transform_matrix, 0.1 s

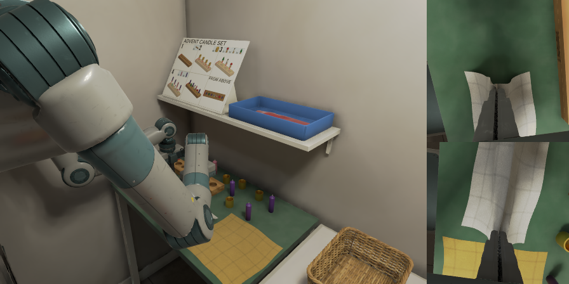R 506 -12 79, 1 0 -100, 100 -1 1, 2. L 511 185 78, 1 0 -100, 100 -1 1, 2. Base. Camera -4 -648 705, 62 67 -41, 74 -68 0
right matrix: 0.013 1.000 0.009 0.506 1.000 -0.013 0.001 -0.012 0.001 0.009 -1.000 0.079; gripper: 0.002
left matrix: 0.010 1.000 0.009 0.511 1.000 -0.010 0.002 0.185 0.002 0.009 -1.000 0.078; gripper: 0.002
base: 0.000 0.000 0.000

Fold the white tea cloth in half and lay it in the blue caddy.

right matrix: 0.021 0.999 0.026 0.507 1.000 -0.021 -0.005 -0.012 -0.005 0.026 -1.000 0.107; gripper: 0.005
left matrix: 0.019 0.999 0.027 0.511 1.000 -0.019 0.008 0.184 0.009 0.026 -1.000 0.106; gripper: 0.005
